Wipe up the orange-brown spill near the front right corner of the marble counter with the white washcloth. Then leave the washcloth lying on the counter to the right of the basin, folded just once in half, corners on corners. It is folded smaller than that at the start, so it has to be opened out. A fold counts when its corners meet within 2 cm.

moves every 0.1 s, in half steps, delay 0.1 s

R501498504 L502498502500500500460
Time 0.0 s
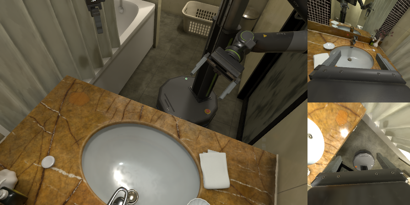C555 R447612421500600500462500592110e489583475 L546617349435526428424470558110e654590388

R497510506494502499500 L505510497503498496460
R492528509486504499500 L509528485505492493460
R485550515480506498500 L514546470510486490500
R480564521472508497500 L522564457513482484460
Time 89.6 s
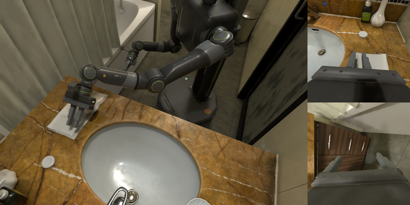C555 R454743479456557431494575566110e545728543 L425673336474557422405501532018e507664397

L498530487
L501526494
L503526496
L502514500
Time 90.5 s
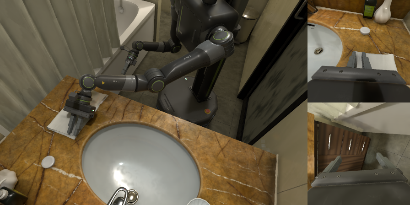C555 R454743479456557431493575566110e545728543 L425680334475557422405500531018e507665397

hold
L502500500500500498495
hold
L504502501
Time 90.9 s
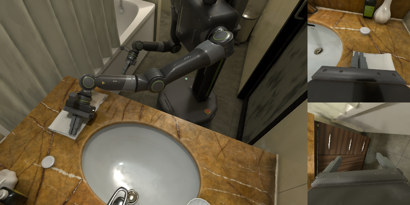C555 R454743479456557431493575566110e545728543 L424680334475557422405500531002e507664397

hold
hold
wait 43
L508478502500498500500
L510454502
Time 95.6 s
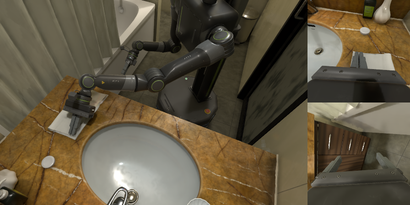C555 R454743479456557431493575566110e545728543 L425679334475557422405501530002e507664397

L510438502
L512440500500498500500
L511468496
L509502494500498500500
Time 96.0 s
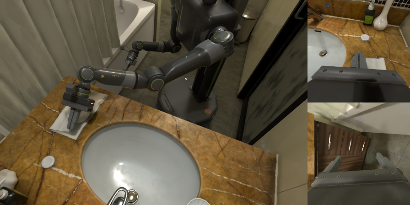C555 R454743479456557431493575566110e545728543 L427668333476557421404500529002e507660396

L508530491500496500500
L508540491
L508542491
L507536493500500500521
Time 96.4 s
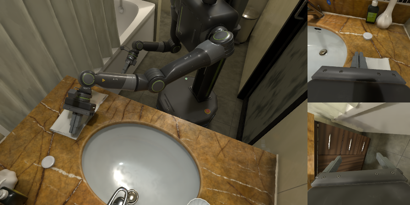C555 R454743479456557431494575566110e545728543 L428676331478557421404501528002e508664395

L505522497
L502508500
L502500500
L504496501
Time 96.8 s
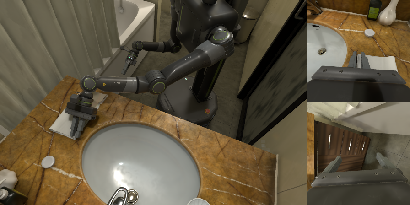C555 R454743479456557431493575566110e545728543 L428680331478557421404501528023e508665395

L504480503
L503460505500500500540
L504448509500500502540
L505450515500500500533
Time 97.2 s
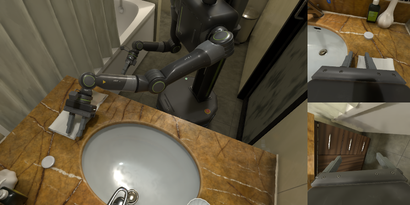C555 R454743479456557431493575566110e545728543 L428673331477557421404500528051e508663395

L510458532502502498500
L516464556502504498500
L522470577504506499500
L524472588504508499500
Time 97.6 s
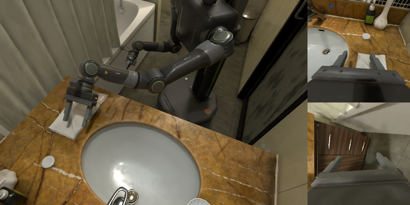C555 R454743479456557431493575566110e545728543 L431665343475559423405501531070e508667398

L525474594504510499500
L525474594504508499500
L525472594505508497500
L525474594505508497500
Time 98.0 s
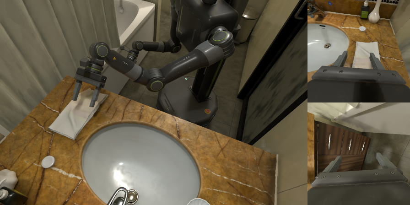C555 R454743479456557431493575566110e545728543 L436659363470561427407500538070e507673407

L527474595504508499500
L525472594504508499500
L523472592505508497500
L522474586503508496500
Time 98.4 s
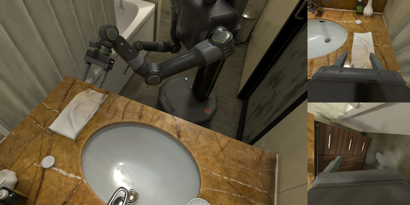C555 R454743479456557431493575566110e545728543 L441653384466564431410500544070e505675420

L520480567502506498500
L515488548502504498500
L508494524
hold
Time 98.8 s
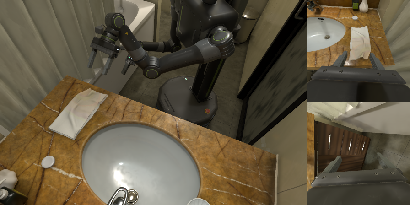C555 R454743479456557431494575566110e545728543 L444650395465565433412501547070e504674428

L502498498
hold
hold
hold
L488520498500506502460
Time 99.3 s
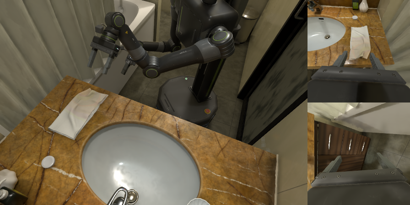C555 R454743479456557431493575566110e545728543 L444650395465565433412501547070e504674428

L473544495497512504460
L465556493495516503460
L463558493495518503500
L463558493495518505460
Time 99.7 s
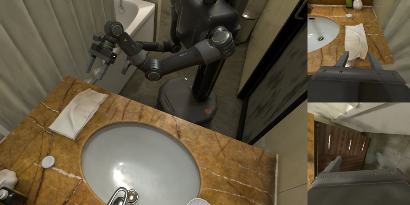C555 R454743479456557431494575566110e545728543 L436661393456563436417500556048e508682429

L463558493495518505465
L471552494495514503500
L481542494498510502500
L489536496500506502500
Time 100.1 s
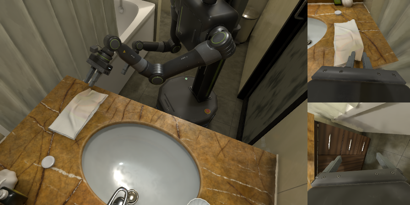C555 R454743479456557431494575566110e545728543 L429673392448560439424501565013e512688429

L493532493
L495530493
L495526493498498502500
L494516499498488500500
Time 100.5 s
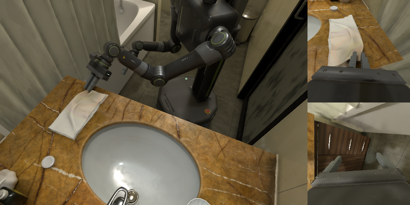C555 R454743479456557431493575566110e545728543 L427680390448559438424500565013e514691429

L488504508500478500500
L484502511502472500500
L484502511500470500500
L485502513500470500500
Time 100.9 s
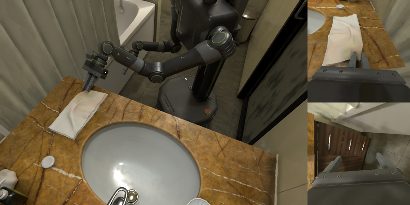C555 R454743479456557431493575566110e545728543 L424681392461559429413501549013e509684431

L487498514500474500500
L496480511502484500500
L504462509502494500540
L511448506502500500540
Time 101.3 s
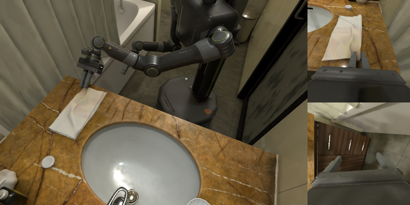C555 R454743479456557431494575566110e545728543 L422677395471559425407501537013e505676433

L515444505502504500540
L529440508504506499540
L543434510509508498540
L549430509509510496540
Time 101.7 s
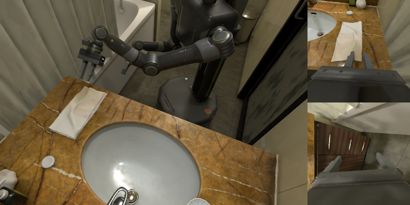C555 R454743479456557431493575566110e545728543 L428664397468562428409500541042e504674432

L548434507509510496538
L539446508507508495500
L529460506505504497500
L516480501
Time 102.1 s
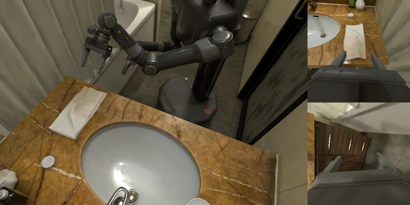C555 R454743479456557431493575566110e545728543 L436652399465566434412500547080e503671430

L506492499
hold
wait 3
L504500499
hold
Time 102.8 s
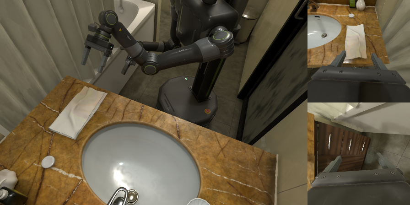C555 R454743479456557431493575566110e545728543 L437651398466567434411501546080e502671430

hold
L502498498
hold
hold
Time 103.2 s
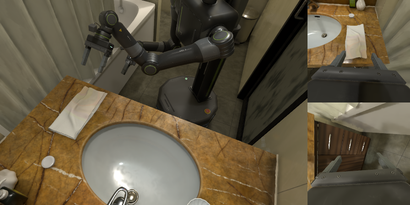C555 R454743479456557431494575566110e545728543 L437652398466567434411501546080e502671430

hold
hold
hold
hold
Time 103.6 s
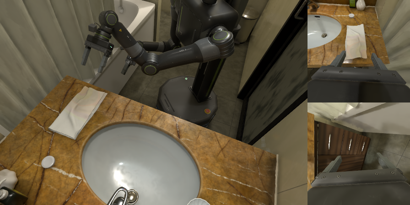C555 R454743479456557431494575566110e545728543 L437652398466567434411501546080e502671430

done
